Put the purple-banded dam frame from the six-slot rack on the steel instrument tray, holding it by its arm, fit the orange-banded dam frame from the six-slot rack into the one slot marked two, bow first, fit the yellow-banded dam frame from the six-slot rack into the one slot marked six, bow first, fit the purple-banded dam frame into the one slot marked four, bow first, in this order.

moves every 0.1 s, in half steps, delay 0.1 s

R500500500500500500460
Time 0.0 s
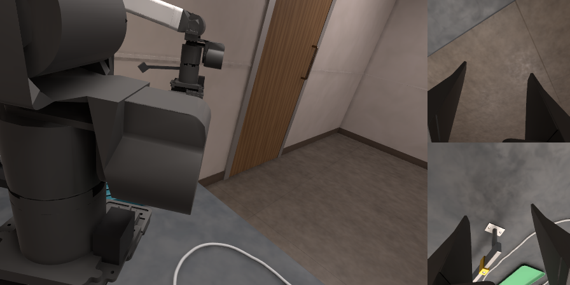C525 R468571288500600500508500600075 L479571436500600499507501600075

R502498509501498498460
R503496521499494496460
R506492541498490493468
R508488562497484489500
R508484581498478485500
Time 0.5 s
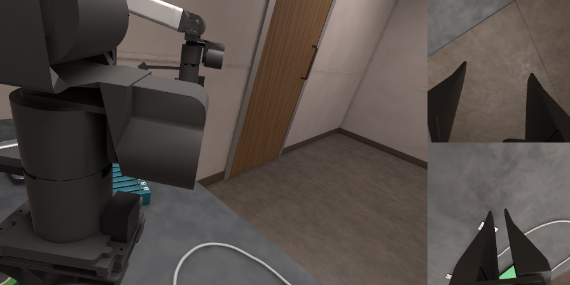C525 R469570293503600500503500600015 L479571436500600499507501600075

R501480596498474483500
R496478607501472482500
R489480611501472482500
R482480613503470480500
R475480609503470482500
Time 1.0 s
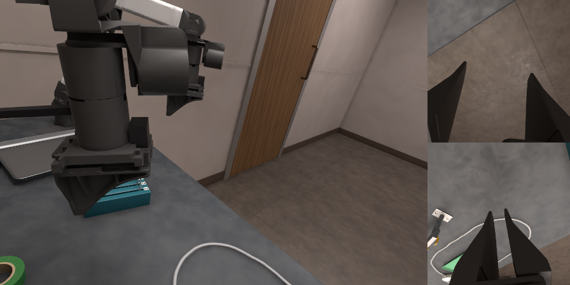C525 R468566317517599502480501598015 L479571436500600499507501600075

R469476608505472483500
R463474606507472483500
R459474599508472484500
R457478590508474484500
R460490574508480486500
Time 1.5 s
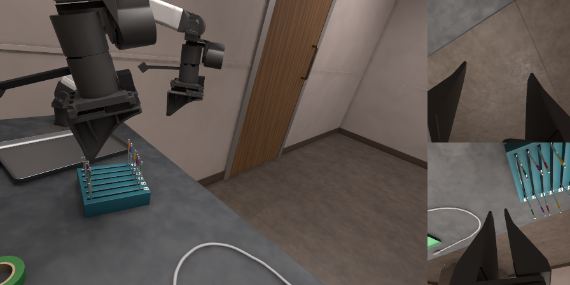C525 R461561340527596512460500591015 L479571436500600499507501600075

R467506555505486489500
R478516536503490495500
R489518520
R495514509
R497508503501500498500
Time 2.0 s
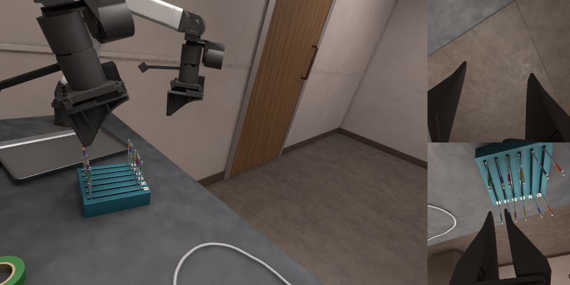C525 R454562352532593519449500586015 L479571436500600499507501600075

hold
hold
R501502502
R501512502
R499522502501500496500
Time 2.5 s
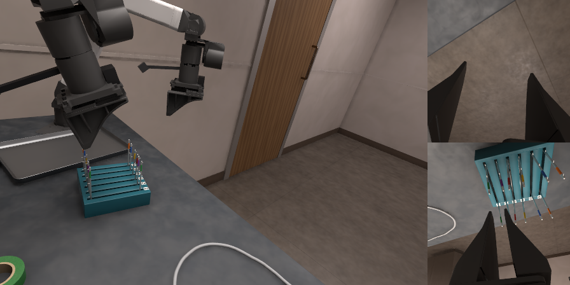C525 R454564352532593519448500586015 L479571436500600499507501600075

R501530504502498494500
R500530506
R502524507503498497500
R503516505
R501510504501500496500
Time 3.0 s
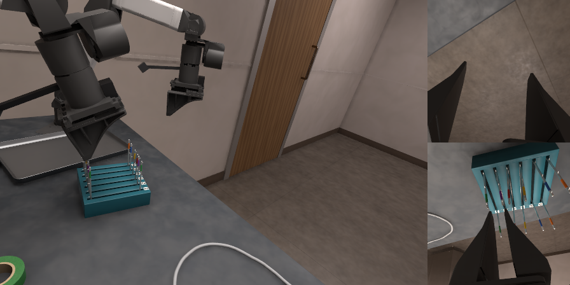C525 R454570353534592520447500585015 L479571436500600499507501600075

R501506504
hold
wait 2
R504502501
R506506502500500500500
R505510503
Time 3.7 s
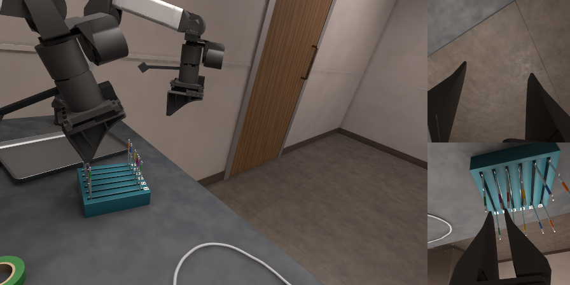C525 R454571354535592520448501585015 L479571436500600499507501600075

R505512503
R503514503
R501514502499498502500
R502516501
R499516502
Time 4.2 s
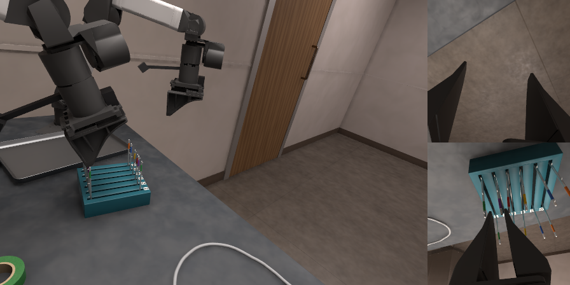C525 R454574354534592520447501585015 L479571436500600499507501600075

R499514502
R502510501
R502508501
hold
hold
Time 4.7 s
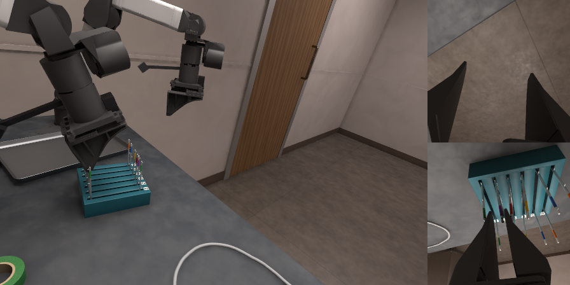C525 R454576354533592520447501585015 L479571436500600499507501600075

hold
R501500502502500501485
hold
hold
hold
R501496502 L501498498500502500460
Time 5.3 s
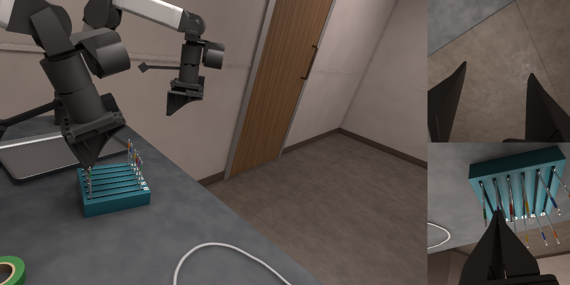C525 R454577354533592520447501585002 L479571436500600499507501600075

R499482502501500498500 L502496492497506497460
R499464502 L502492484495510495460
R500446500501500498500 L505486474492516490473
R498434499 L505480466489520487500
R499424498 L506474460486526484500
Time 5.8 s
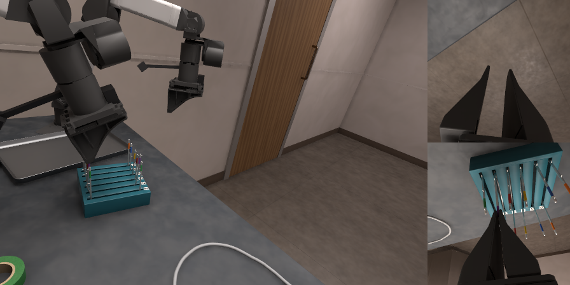C525 R454571354534592520447501585003 L480569434503600497512503599022

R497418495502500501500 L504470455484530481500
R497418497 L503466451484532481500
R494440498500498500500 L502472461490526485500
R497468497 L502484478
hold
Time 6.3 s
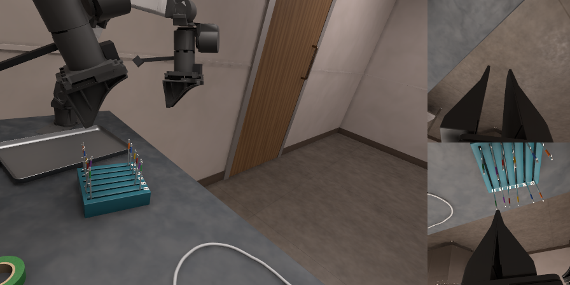C525 R454555354535591521447500585000 L480564425513598485533510594022

hold
hold
R500500500500500500500 L500500500500500500500
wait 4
R500514500497500503515
R500528500494500509500
R501548502492500514500
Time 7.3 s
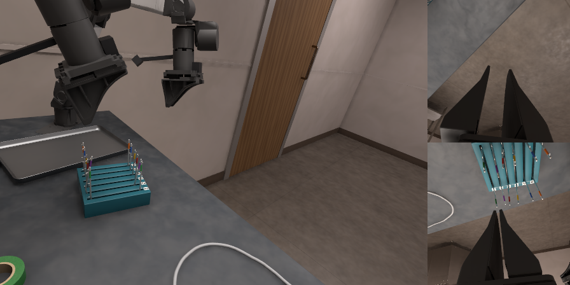C525 R454554353534592521447501585014 L480563423514598484536510593022

R503560505489500520500
R505562505489500520500
R505552503489500518500
R501538502493500512500
R499524502495500509500
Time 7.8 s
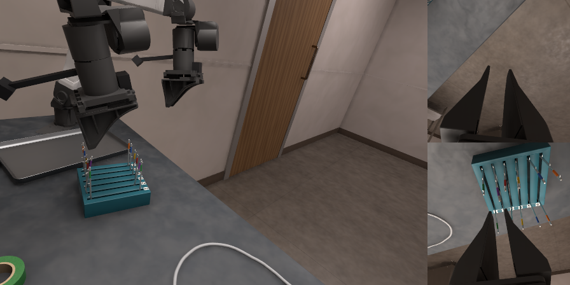C525 R455566355521597513447500585015 L480563423514598484536510593022

R500514500
hold
hold
R498502499
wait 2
R498506499
R498510499
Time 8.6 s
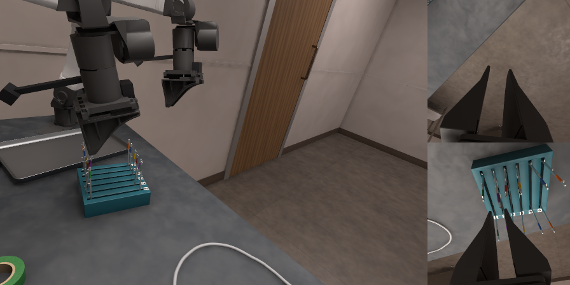C525 R455568355519598511447500585015 L480563423514598484536510593022

R499512502499498502500
R501512502
R502514501
R502514501
R502514499
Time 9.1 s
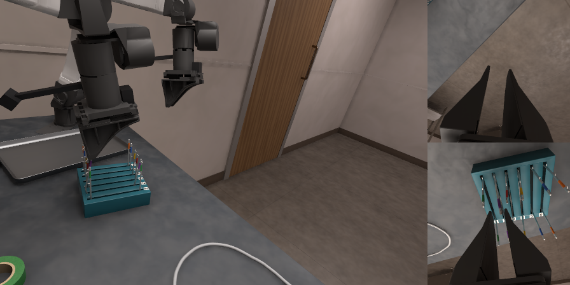C525 R455571354518598511447500585015 L480563423514598484536510593022

R502514499
R501512498
R502508501
R502506501
hold
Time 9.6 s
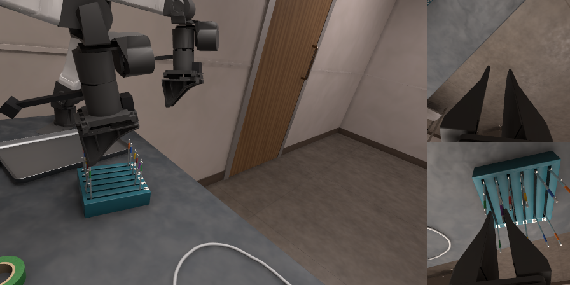C525 R455574354518598511447500585015 L480563423514598484536510593022

hold
hold
R501498502502500501485
hold
hold
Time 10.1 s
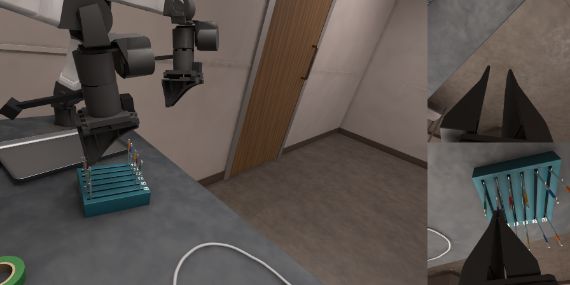C525 R455574354518598511447500585002 L480563423514598484536510593022

hold
R500498500501500498500 L501498498
R498492499502500494500 L500496492497506497500
R496486499505500491500 L500490485495510495500
R496478499508500486500 L498484475492516490500
R496474501510500484500 L499478467491522485500
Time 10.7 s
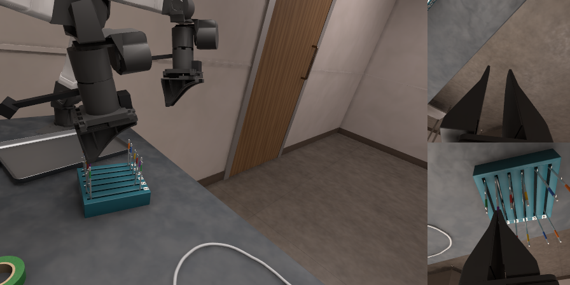C525 R455572354521597513447501585002 L480562422516597482540511591022

R496466501511500482500 L499472458488528482500
R498458501510502484500 L500466454487530480500
R498444501507502488500 L498462452485532479500
R499432502 L494460451485534479500
R500422500 L493458450487534478500
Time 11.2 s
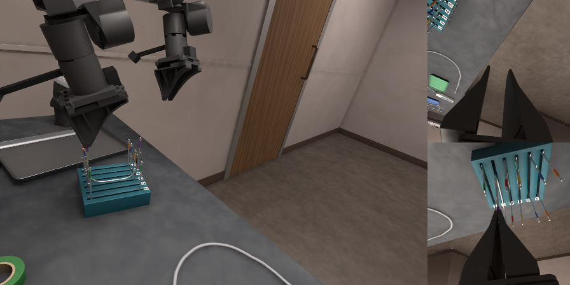C525 R454563354532593519447501585002 L480555412524592468560512579022

R501422498502502501500 L490458452487534478500
R501438502507504504500 L490458454487532478500
R500452508513506506500 L488458453485532477500
R501470513519508507500 L486458453486532476500
R500484516525508509500 L482458452486534476500
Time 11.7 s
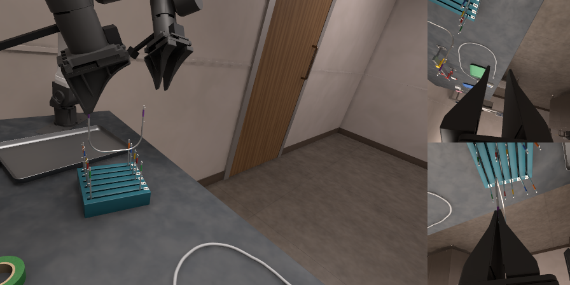C525 R454548355531592525449494586002 L477545401528583452580507559022

R501490521530510510500 L481458456487532478500
R504484524535510509500 L479458461489530478500
R504480524537510510500 L480460466489528480500
R504478524536510512500 L483466471491524481500
R504474524536510512500 L488474476493518486500
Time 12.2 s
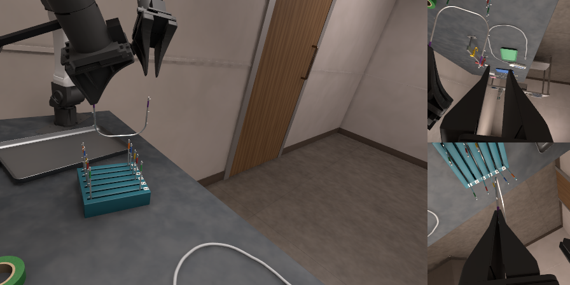C525 R455544359526586545457469585002 L473536392528573438592497538022

R504472524538508512500 L491482481494512490500
R503470521539506510500 L495488488496508493500
R504468518537506510500 L498490493
R503468513530504510500
R499472510527502509500
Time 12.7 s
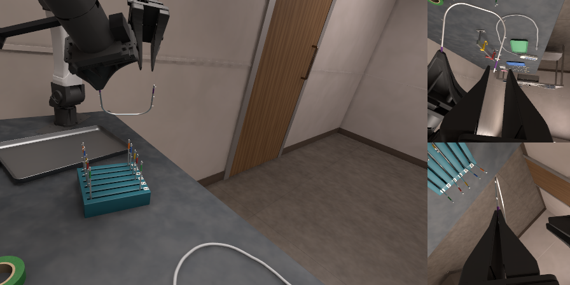C525 R455538364522572566466442574002 L471533389528570434594493532022

R498478508521502506500
R498482506515500504500
R501486504510500503500
R501490502
R501492502504500499500
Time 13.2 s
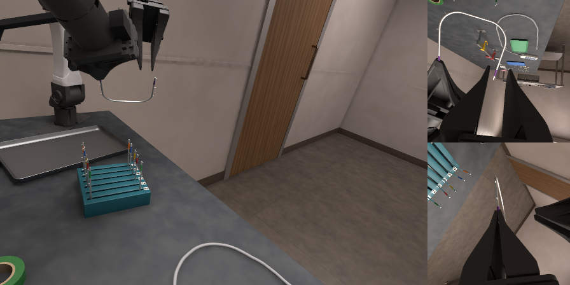C525 R455535365519564574470432567002 L471533389528570434594493532022

hold
hold
hold
L507504489501504498500
L511514480501506496500
L520522470502508494500
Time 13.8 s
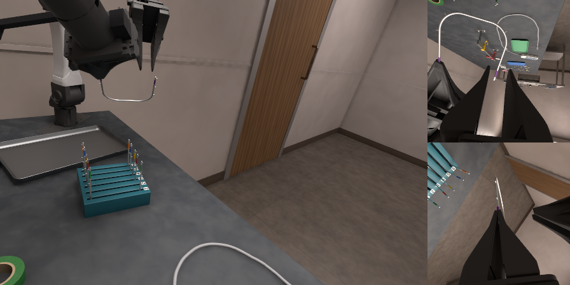C525 R455534365519564575470432566002 L471534388527570434595493531022

L524526465503508495500
L524526465503508495500
L520524470503508497490
L517522474501506496500
L514522477
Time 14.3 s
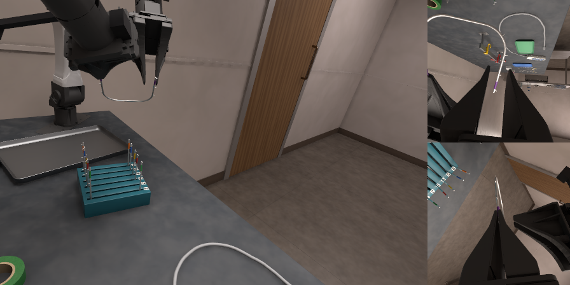C525 R455534365519564575470432566002 L475539381525570433596490525022

L511516482
L507512488
L504508493
L503506497
hold
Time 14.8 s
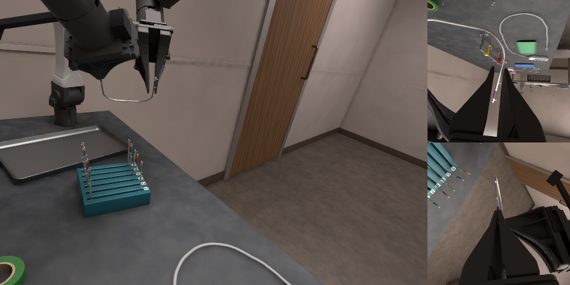C525 R455534365519564575470432566002 L477542378525570433596488524012

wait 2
L504500499500500500500
L505500497499502502500
L505498497
hold
L501500498
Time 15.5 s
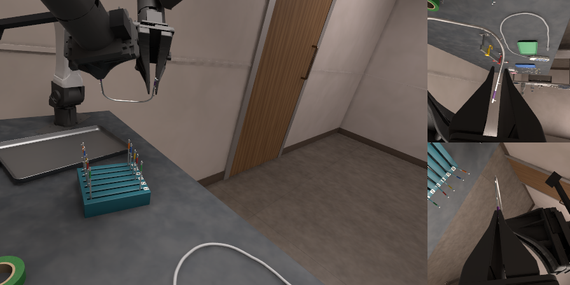C525 R455534365519564575470432566002 L478542377524570433597489523012

L501502498
L501502498501502502500
L501500498
L500500500500502500500
hold
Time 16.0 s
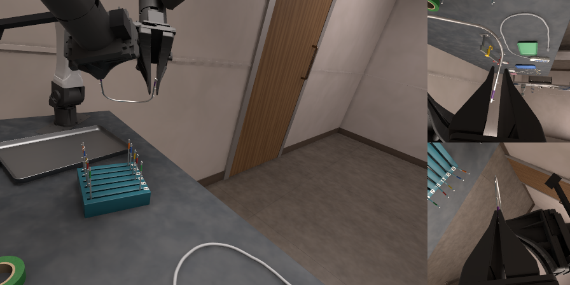C525 R455534365519564575470432566002 L478542377523570433597490523012

hold
L500498500500502500488
hold
hold
hold
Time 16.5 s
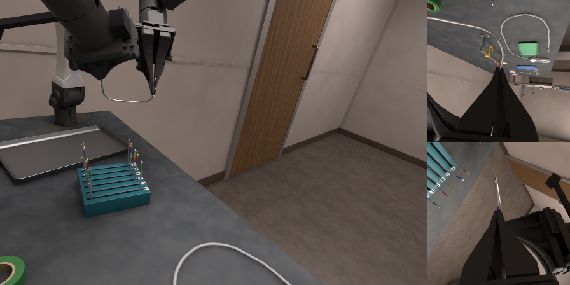C525 R455534365519564575470432566002 L478542377523571433597490523002

hold
hold
R500496500502500501514
hold
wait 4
R501492496
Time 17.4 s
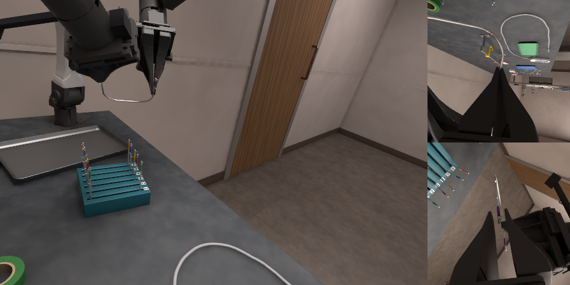C525 R455534365519564575470431566016 L478542377523571433597490523002

R503484488500500500500
R503480480498500499500 L496506501502500501500
R504482476494500500500 L488518507505498503500
R499492481492498500500 L479534517511494507500
R491510495488498499500 L467550522515494512500
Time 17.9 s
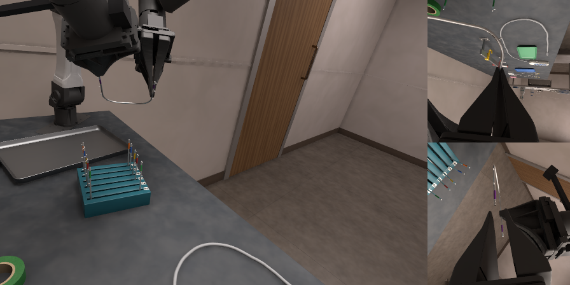C525 R456531362520565573469433568016 L477545378522573435597491523002

R482530504480496497500 L456566532523492516500
R480546507474496495500 L447578544528490518500
R473556507469496494500 L438584554532490519500
R467562506465496493500 L433582559534490519500
R464560503463494490500 L427580563536490520500
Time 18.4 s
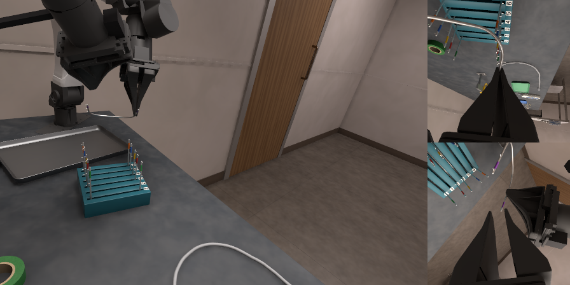C525 R452539363520576561466447578016 L466562387515587453596498528002

R465560501464492488500 L423576571539492519500
R466554497464492486500 L422570574539494517500
R464550495463492484500 L421566578539494517500
R467544493465492482500 L426562577538496514500
R472538490469490484500 L431560571534496511500
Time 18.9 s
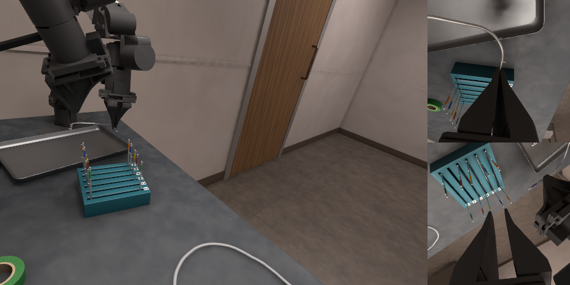C525 R443552363526589538457476587016 L448579404504598482594502533002

R477530492475492485500 L443558559528498510500
R483522493480492489500 L460556543521498508500
R489514495486494492500 L479548525
R493508496489496493500 L491536512506500502500
R497506497 L497522503
